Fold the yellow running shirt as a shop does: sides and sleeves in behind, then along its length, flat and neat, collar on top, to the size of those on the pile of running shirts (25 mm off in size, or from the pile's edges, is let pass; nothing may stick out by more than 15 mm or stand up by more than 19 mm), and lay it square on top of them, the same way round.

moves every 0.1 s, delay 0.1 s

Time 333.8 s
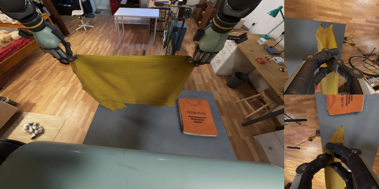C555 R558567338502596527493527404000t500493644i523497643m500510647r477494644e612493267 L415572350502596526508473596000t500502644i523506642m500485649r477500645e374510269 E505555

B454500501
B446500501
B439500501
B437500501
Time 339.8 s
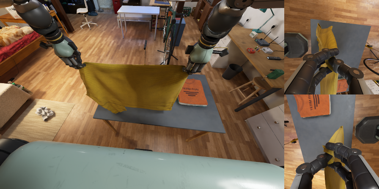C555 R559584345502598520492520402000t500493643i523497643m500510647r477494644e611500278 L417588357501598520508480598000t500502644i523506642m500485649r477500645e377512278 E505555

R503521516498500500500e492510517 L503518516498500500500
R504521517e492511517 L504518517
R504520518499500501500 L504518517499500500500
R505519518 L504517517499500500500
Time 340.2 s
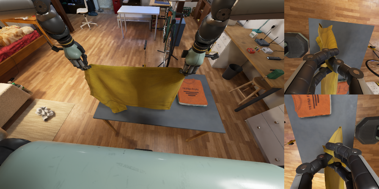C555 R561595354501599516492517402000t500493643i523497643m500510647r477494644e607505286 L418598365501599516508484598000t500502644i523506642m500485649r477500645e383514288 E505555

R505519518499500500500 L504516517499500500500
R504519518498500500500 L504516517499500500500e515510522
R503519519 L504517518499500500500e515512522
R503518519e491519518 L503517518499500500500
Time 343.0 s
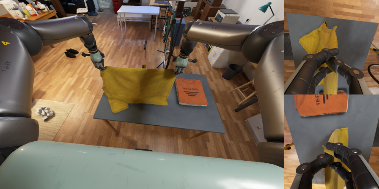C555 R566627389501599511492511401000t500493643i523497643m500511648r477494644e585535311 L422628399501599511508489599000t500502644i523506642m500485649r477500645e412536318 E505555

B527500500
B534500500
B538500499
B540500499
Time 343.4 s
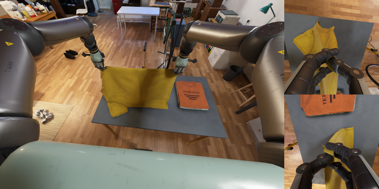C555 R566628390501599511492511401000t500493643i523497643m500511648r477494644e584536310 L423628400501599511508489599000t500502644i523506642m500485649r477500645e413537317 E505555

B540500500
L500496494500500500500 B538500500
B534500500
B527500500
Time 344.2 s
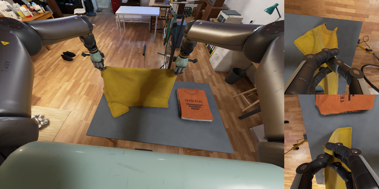C555 R565628388501599510492511401000t500493643i523497643m500511648r477494644e585535309 L422628398501600510509490599000t500502644i523506642m500485649r477500645e412536316 E505555

hold
hold
hold
hold
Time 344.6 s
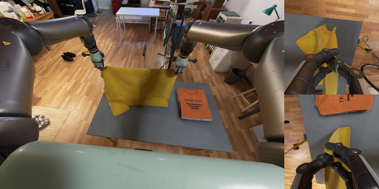C555 R565628389501599511492511401000t500493643i523497643m500511648r477494644e584535311 L422628399501599510509490599000t500502644i523506642m500485649r477500645e413536319 E505555

hold
hold
hold
hold
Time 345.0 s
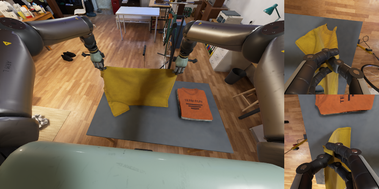C555 R565628389501599511492511401000t500493643i523497643m500511648r477494644e585535310 L423628398501599510509490599000t500502644i523506642m500485649r477500645e413536318 E505555

L501499498
hold
hold
hold
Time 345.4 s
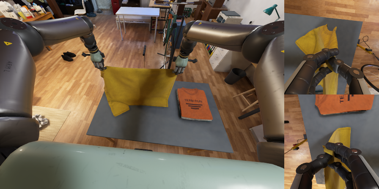C555 R565628389501599511492511401000t500493643i523497643m500511648r477494644e585535311 L423628399501599510509490599000t500502644i523506642m500485649r477500645e413536318 E505555

hold
hold
hold
hold
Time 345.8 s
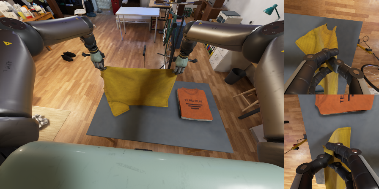C555 R565628389501599511492511401000t500493643i523497643m500511648r477494644e585535311 L423628399501599510509490599000t500502644i523506642m500485649r477500645e413536318 E505555

hold
hold
hold
hold
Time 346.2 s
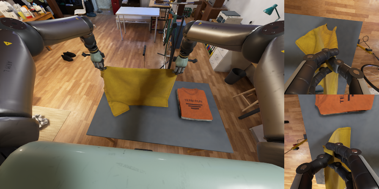C555 R565628389501599511492511401000t500493643i523497643m500511648r477494644e585535311 L423628399501599510509490599000t500502644i523506642m500485649r477500645e413536318 E505555

hold
hold
hold
hold
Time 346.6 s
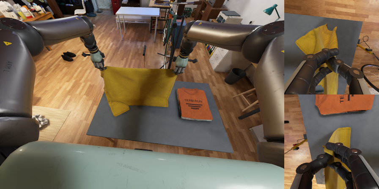C555 R565628389501599511492511401000t500493643i523497643m500511648r477494644e585535311 L423628399501599510509490599000t500502644i523506642m500485649r477500645e413536318 E505555

hold
hold
hold
hold
hold
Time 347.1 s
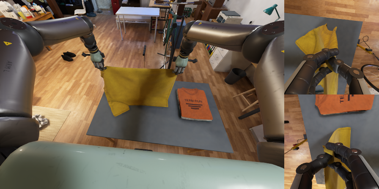C555 R565628389501599511492511401000t500493643i523497643m500511648r477494644e585535311 L423628399501599510509490599000t500502644i523506642m500485649r477500645e413536318 E505555

hold
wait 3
R500499497 L500499496 B501500500
R501499496 L500499495 B502500500
R501499495 L501498495 B503501500
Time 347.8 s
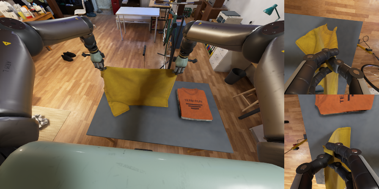C555 R565628389501599511492511401000t500493643i523497643m500511648r477494644e585535311 L423628398501599510509490599000t500502644i523506642m500485649r477500645e413536318 E505555

R501500494 L501498494 B504501500
R501499493 L500499493 B505501500
R501499491 L500499491 B507501500
R501499490 L501499490 B508501500
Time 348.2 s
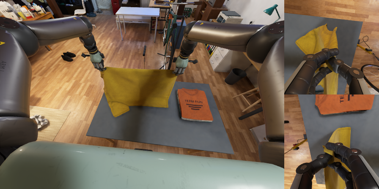C555 R566628387501599511492511401000t500493643i523497643m500511648r477494644e587534310 L423628396501599510509490599000t500502644i523506642m500485649r477500645e411536317 E505555

R502499490 L501499490 B508501500
R502499488 L502499489 B509502500
R502499487 L501498487 B511502500
R501499487 L501499486 B512502500
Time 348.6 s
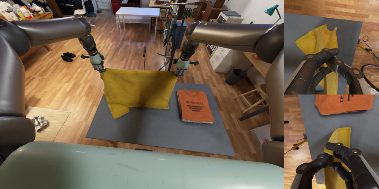C555 R566628382501599511492511401000t500493643i523497643m500511648r477494644e592533308 L423628392501599510509490599000t500502644i523506642m500485649r477500645e405534314 E505555

R501500486 L501499486 B512502500
R502500485 L501499486 B513502500
R502499484 L501499484 B514502500
R502498484 L502499484 B514502500
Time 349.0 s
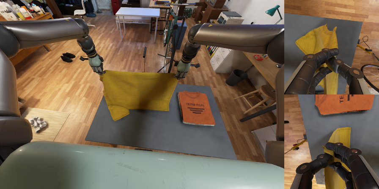C555 R567628377501599511492511401000t500493643i523497643m500511648r477494644e597532305 L424628387501599510508490599000t500502644i523506642m500485649r477500645e401533311 E505555

R502499483 L502498484 B514503500
R502499483 L502498483 B515503500
R501499482 L501499482 B516503500
R502499482 L501500482 B516502500
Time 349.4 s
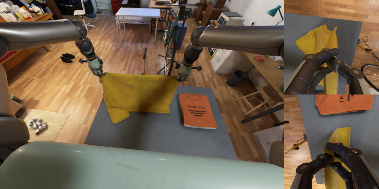C555 R567628371501599511492511401000t500493643i523497643m500511648r477494644e602531302 L424628380501599510509489599000t500502644i523506642m500485649r477500645e395533307 E505555

R502500483 L501499483 B516503500
R502499482 L502498482 B517503500
R502498482 L502499482 B517503500
R502499482 L501500482 B516502500
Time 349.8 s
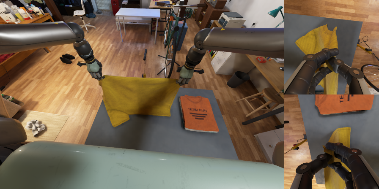C555 R568628363501599511492511401000t500493643i523497643m500511648r477494644e608531298 L425628373501599510509489599000t500502644i523506642m500485649r477500645e390533303 E505555

R502499482 L502499481 B516503500
R502499481 L502498481 B517503500
R502499482e505497495 L501499483 B516503500
R502500483 L501499483 B516502500
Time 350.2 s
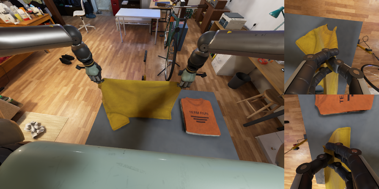C555 R568628356501599511492511401000t500493643i523497643m500511648r477494644e613530295 L426628366501599510509490599000t500502644i523506642m500485649r477500645e386533300 E505555

R502499484 L501499483e496497495 B515502500
R502499484 L502499484 B515502500
R502499484 L502499484 B514503500
R502499484 L501498485 B514503500
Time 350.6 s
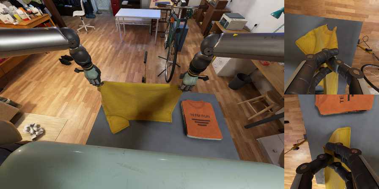C555 R569628349501599511492511401000t500493643i523497643m500511648r477494644e617529292 L426628358501599510509490599000t500502644i523506642m500485649r477500645e381532296 E505555

R501499486 L501499486 B513502500
R501499487 L501499487 B512502500
R501499487 L501499487 B511502500
R501499488 L501499488 B510502500
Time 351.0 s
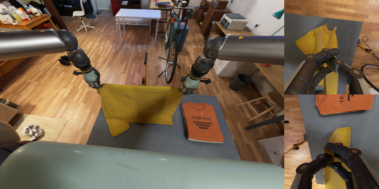C555 R570628344501599511492511401000t500493643i523497643m500511648r477494644e619529289 L427628353501599510509490599000t500502644i523506642m500485649r477500645e380533293 E505555

R501499489 L501499489 B509501500
R501499490 L501499490 B509501500
R502499491 L501499491 B508501500
R502500493 L501499493 B506501500
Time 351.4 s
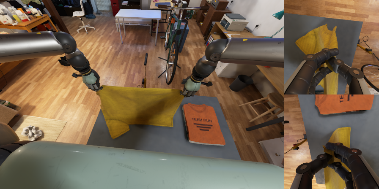C555 R570628340501599511492511401000t500493643i523497643m500511648r477494644e622530287 L427628349501599510509490599000t500502644i523506642m500485649r477500645e377533292 E505555

R501499494 L500499494 B505501500
R500499494 L500498494 B504501500
R500499495 L500499495 B503501500
hold
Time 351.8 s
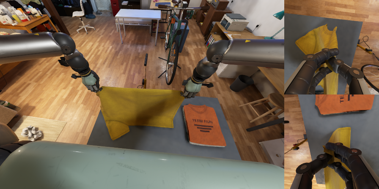C555 R570628338501599511492511401000t500493643i523497643m500511648r477494644e623530286 L427628347501599510509490599000t500502644i523506642m500485649r477500645e377534291 E505555

hold
hold
hold
hold
hold
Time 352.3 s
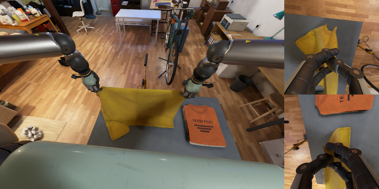C555 R570628338501599511492511401000t500493643i523497643m500511648r477494644e623530287 L427628347501599510509490599000t500502644i523506642m500485649r477500645e376534291 E505555

R500499499e499502500 Le501502501
Re499504499 L500498499e501505500
Re499506499 Le501507500
R501497499e500507498 Le501507500
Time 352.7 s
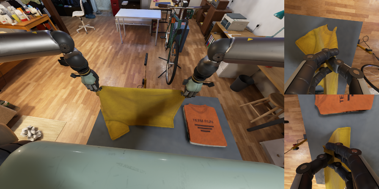C555 R570625338501599511492511401000t500493643i523497643m500511648r477494644e623528286 L427626347501599510509490599000t500502644i523506642m500485649r477500645e377532291 E505555

Re499508498 Le501508500
Re499509498 Le502510499
R500499499e498510497 L500498498e502511499
Re498510497 Le502512499
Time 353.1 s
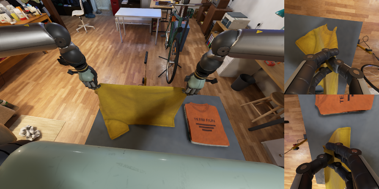C555 R570618338501599511492511401000t500493643i523497643m500511648r477494644e623525285 L427619347501599510509490599000t500502644i523506642m500485649r477500645e376530290 E505555

Re498511497 Le502512499
Re498512497 Le502513499
Re498512497 Le503513500
Re498512497 Le503512500
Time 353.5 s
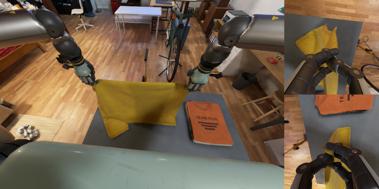C555 R570609338501599511492511401000t500493643i523497643m500511648r477494644e623520283 L427609348502599510509490599000t500502644i523506642m500485649r477500645e376526288 E505555

Re497512498 Le503512500
Re497511498 L500499498e503512500
Re497510498 Le504509500
Re497510498 Le505505499
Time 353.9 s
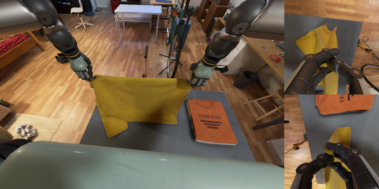C555 R570600338501599511492511401000t500493643i523497643m500511648r477494644e622517281 L427601347502599510509490599000t500502644i523506642m500485649r477500645e377523287 E505555

R501500499e497509499 L500500499e505503499
Re497507500 Le504502499
Re497505500 Le504502500
R500500499
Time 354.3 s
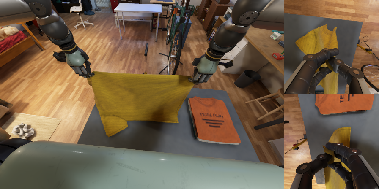C555 R570594338501599511492511401000t500493643i523497643m500511648r477494644e622514279 L427595348502599510509490599000t500502644i523506642m500485649r477500645e378519286 E505555

Re498503501 L500500498e503501501
hold
hold
hold
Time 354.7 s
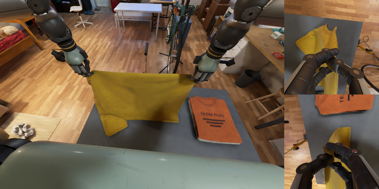C555 R570592338501599511492511401000t500493643i523497643m500511648r477494644e621514279 L427593347501599510509490599000t500502644i523506642m500485649r477500645e379517285 E505555

hold
hold
hold
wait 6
R501503502501500500500 L501502503
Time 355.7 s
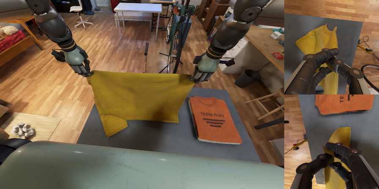C555 R570593338501599511492511401000t500493643i523497643m500511648r477494644e621514279 L427593348501599510509490599000t500502644i523506642m500485649r477500645e379517285 E505555

R502507506e497500504 L501507508501500500500e505497505
R502512511502500500500e496501506 L502512513502500500500e507495506
R503515515503500500500 L503514516503500500500e507499509
R504517516503500500500 L503516517503500500500e507503511
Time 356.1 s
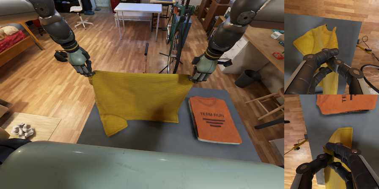C555 R570596341501599513492513401000t500493643i523497643m500511648r477494644e621514280 L428596351502599511509489599000t500502644i523506642m500485649r477500645e380516287 E505555

R503517517503500500500 L503516518503499500500
R503517516503500500500 L503515518504499500500
R503516515503500500500 L503515518504500500500
R503516515503500500500 L503516517503500499500
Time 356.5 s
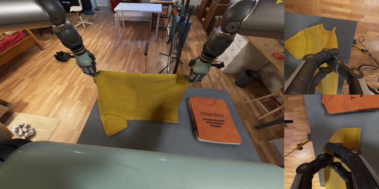C555 R572605350501599517492517402000t500493643i523497643m500511648r477494644e619519285 L429605361501599516508484598000t500502644i523506642m500485649r477500645e384519293 E505555

R503516516503501500500 L502516517503500499500
R503516516503500500500 L502516517503500500500
R503517516503500499500 L503516518503500500500
R503517516504500500500 L504515518504500500500
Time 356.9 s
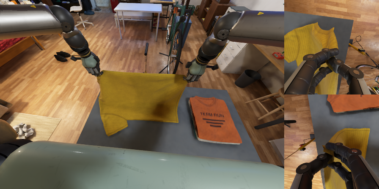C555 R573611357502598520492520402000t500493643i523497643m500511648r477494644e618522288 L430612368502598519508480598000t500502644i523506642m500485649r477500645e386522296 E505555

R503516516504500500500 L503515518504500500500
R503516516504500500500 L503515517504500499500
R502516516504500500500m500486494 L503515518504500499500
R502516516504500499500e492508510 L503515518504500500500
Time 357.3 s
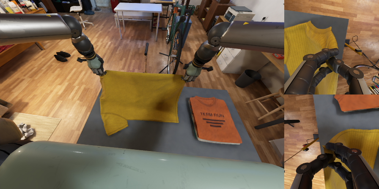C555 R574619365502597525492525403000t500494643i523497643m500511648r477494644e616527291 L431619376502597524508476597000t500502644i523506642m500485649r477500645e389525301 E505555

R503516516504500499500e492508510 L502515518504500500500
R503516516504500500500e494511509 L502515517504500499500
R502517516504500500500e494513509 L503516518505500499500
R503516516505500500500e494513509 L503515518505500500500e508516510
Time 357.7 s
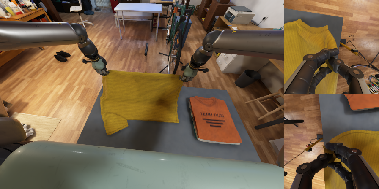C555 R575627372503596529492530405000t500494643i523497643m500511648r477494644e614531295 L432626385502596529508471595000t500502644i523506642m500485649r477500645e392530305 E505555

R503516516505501500500 L503515518504500500500e508517510
R503516516505500500500 L503515518504500500500
R502517516504500500500 L503515518505500499500
R503517516505500500500 L503515518505500499500
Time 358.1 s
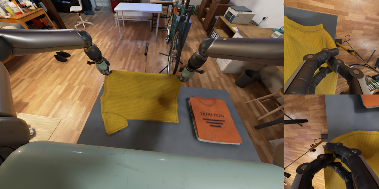C555 R576636381503593536492536407000t500494643i523497643m500511648r477494644e611537299 L433635395503593536508464593000t500502644i523506642m500485649r477500645e396537310 E505555

R503516516505500499500 L503515517505500499500e508522509
R503516516505500499500i500498499 L503515517505500500500
R502516516505500500500 L501516517505500500500
R503517515504500500500 L503516517505500499500
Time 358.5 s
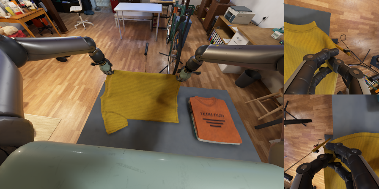C555 R577643389504591542493542410000t500494643i523496643m500511648r477494644e608543302 L434642403503591542508458590000t500502644i523506642m500485649r477500645e400545313 E505555

R503518515504500500500 L503517516504500499500
R502518515505500500500 L503517516505500500500
R502519514506500499500 L503517516506500500500
R502519513506500499500 L502517515506500499500
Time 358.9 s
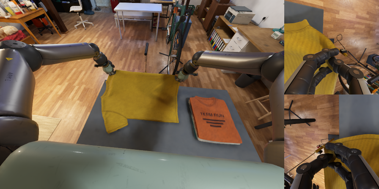C555 R578650396504588547493547412000t500494643i523496643m500511648r477494644e606549304 L435649410504588547507453588000t500502644i523506642m500485649r477500645e403550316 E505555

R502519512506500500500 L502518515506500499500
R501519512506500500500e496528500 L502518515506500499500
R501519512506500500500e494529501 L502518515506500500500
R502521510506500499500 L501519514506500500500
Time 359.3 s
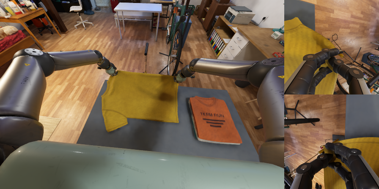C555 R578659402504584554493554416000t500494643i523496643m500511648r477494644e603558305 L436658418505584554507446584000t500502644i523506642m500485649r477500645e408558318 E505555

R501519510506500499500 L502519513506500499500
R501515508505500500500 L501515511505500499500
R500511505504500500500 L501510507503500500500
R500505501 L501504502
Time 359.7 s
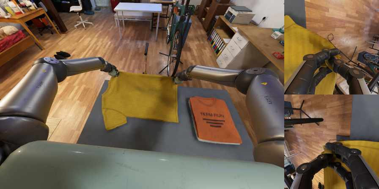C555 R579668407505580560494560421000t500494643i523496643m500511648r477494644e600566305 L436666424505580560507440579000t500502644i523506642m500485649r477500645e414567319 E505555

R501501499
L499498498501499500500
hold
hold
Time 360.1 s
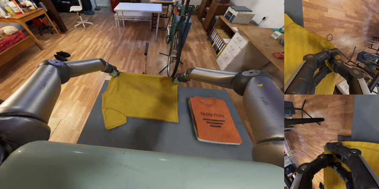C555 R579670408505579562494562422000t500494643i523496643m500511648r477493644e599568306 L436667425505579561507439579000t500502644i523506642m500485649r477500645e415568319 E505555

hold
hold
L500498499
hold
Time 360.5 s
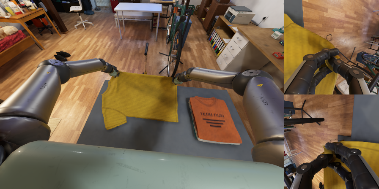C555 R579670408505579562494562422000t500494643i523496643m500511648r477493644e599568305 L436667425505579561507438579000t500502644i523506642m500485649r477500645e415568319 E505555

hold
hold
hold
L500499499
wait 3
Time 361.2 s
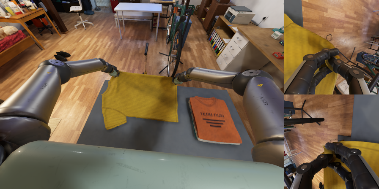C555 R579670408505579562494562422000t500494643i523496643m500511648r477493644e599568306 L436667426505579561507438579000t500502644i523506642m500485649r477500645e415568319 E505555

hold
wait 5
R500502501499500500500
R501504503497500500500t500506496i500506501m500493496r500505501
R500505504497500500500t500489501i500519504m500507499r500517503
